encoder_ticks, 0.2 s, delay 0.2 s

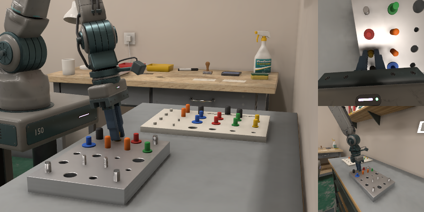R joints 4 20 -15 132 29 21 -53, 444 -104 46, 18 2 -98, 15 -99 0, 16. Torso joints 513. Camera 941 -878 315, -44 87 -22, 89 45 0
2096,2280,1875,3555,2378,2282,1444,16,513

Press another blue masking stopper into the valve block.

2090,2275,1869,3554,2371,2289,1451,31,514
